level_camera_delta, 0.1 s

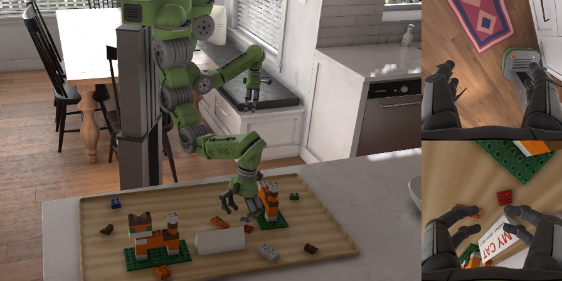R 121 925 1268, -10 99 -6, 76 3 -65, 39, tips 19 -28 130, 18 28 130, -18 27 130, -18 -28 130. L 231 909 2174, 0 100 0, -20 0 -98, 126, tips 18 74 147, 18 -74 147, -18 -74 147, -18 74 147. Base. Camera 982, 1 46 89, 100 -3 0

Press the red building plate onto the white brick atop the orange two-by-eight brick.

R512508489504487495501t500500500i500500500m500500500r500500500 L500500500500500500500
